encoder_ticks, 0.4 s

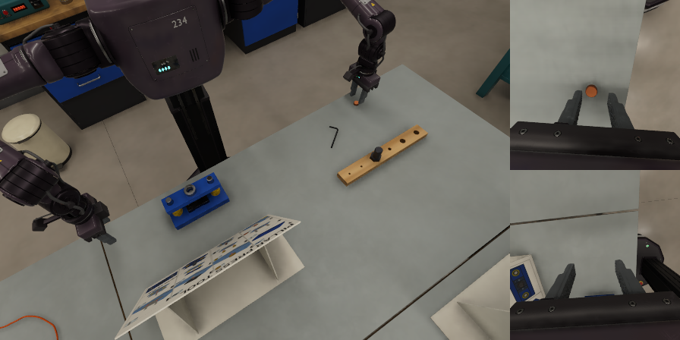R joints 113 82 -126 119 -77 -4 31, 360 -366 123, 0 0 -100, -100 -8 0, 60. L joints 91 112 -119 96 -63 -3 -12, 214 590 34, 0 -1 -100, -100 -8 0, 38. Torso joints 821. Base. Camera 817 -53 856, -51 16 -85, 43 90 -9
3337,2986,609,3408,1175,2003,2399,60,3087,3327,699,3142,1332,2015,1908,38,821,0,0,2048

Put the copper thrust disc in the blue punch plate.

3337,2987,609,3408,1174,2003,2399,60,3086,3328,698,3146,1334,2011,1912,38,821,0,0,2048
